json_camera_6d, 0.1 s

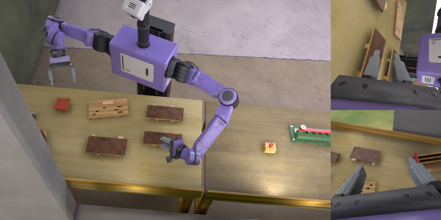R -499 -139 1641, 11 98 16, -95 16 -28, 94. L -9 168 1763, -67 -28 68, 2 -93 -36, 29. Base. Camera 1666, 6 -55 -83
{"right": {"position": [-0.499, -0.139, 1.641], "rotation": [0.305, 0.123, -0.945, -0.946, 0.156, -0.285], "gripper": 0.094}, "left": {"position": [-0.009, 0.168, 1.763], "rotation": [-0.738, 0.228, -0.635, 0.022, -0.932, -0.361], "gripper": 0.029}, "base": [0.000, 0.000, 0.000]}

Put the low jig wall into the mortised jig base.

{"right": {"position": [-0.511, -0.128, 1.666], "rotation": [0.268, 0.322, -0.908, -0.961, 0.149, -0.231], "gripper": 0.094}, "left": {"position": [-0.013, 0.184, 1.791], "rotation": [-0.780, 0.236, -0.580, 0.073, -0.886, -0.458], "gripper": 0.029}, "base": [0.000, 0.000, -0.001]}
